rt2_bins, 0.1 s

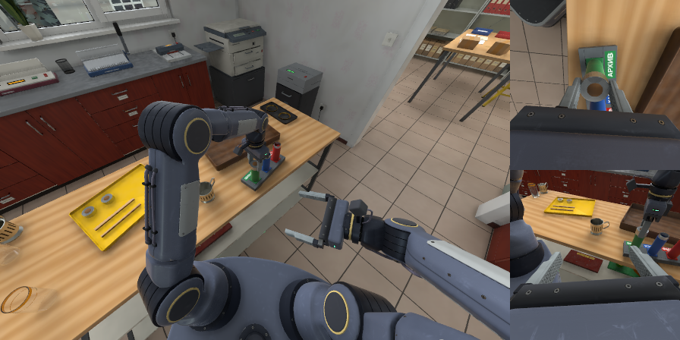R 270 -76 241, 31 88 -36, 95 -29 12, 110. L 523 80 131, 0 0 -100, 64 77 0, 44. Base. Camera 48 10 685, 62 9 -78, 15 -99 0

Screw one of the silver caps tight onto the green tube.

0 128 128 128 128 128 128 0 128 128 128 128 128 87 176 128 128 128
